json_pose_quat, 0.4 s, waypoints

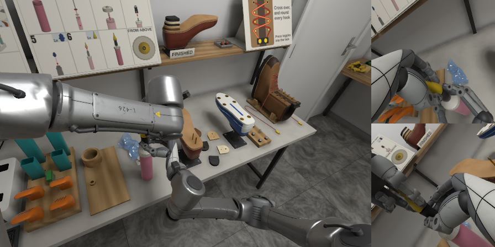R 625 7 218, 76 65 -3, 65 -76 -1, 20, tips 15 30 134, 25 67 135, 6 66 135, -11 66 131. L 629 10 258, 0 1 -100, -91 -42 0, 20, tips 15 -32 134, 25 -67 135, 7 -68 135, -11 -44 69. Base. Camera 176 118 713, 64 -37 -67, -44 -89 7
{"right": {"position": [0.625, 0.007, 0.218], "rotation": [0.242, -0.676, -0.246, -0.652], "gripper": 0.020, "thumb": [0.015, 0.030, 0.134], "index": [0.025, 0.067, 0.135], "middle": [0.006, 0.066, 0.135], "ring": [-0.011, 0.066, 0.131]}, "left": {"position": [0.629, 0.010, 0.258], "rotation": [0.003, -0.843, 0.537, 0.002], "gripper": 0.020, "thumb": [0.015, -0.032, 0.134], "index": [0.025, -0.067, 0.135], "middle": [0.007, -0.068, 0.135], "ring": [-0.011, -0.044, 0.069]}, "base": [0.000, 0.000, 0.000]}

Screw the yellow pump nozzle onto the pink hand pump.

{"right": {"position": [0.625, 0.008, 0.218], "rotation": [0.241, -0.676, -0.246, -0.651], "gripper": 0.005, "thumb": [0.018, 0.059, 0.124], "index": [0.023, 0.054, 0.131], "middle": [0.006, 0.055, 0.129], "ring": [-0.011, 0.063, 0.130]}, "left": {"position": [0.628, 0.012, 0.258], "rotation": [-0.001, -0.555, 0.832, 0.003], "gripper": 0.004, "thumb": [0.017, -0.058, 0.125], "index": [0.023, -0.055, 0.131], "middle": [0.006, -0.055, 0.130], "ring": [-0.011, -0.044, 0.064]}}
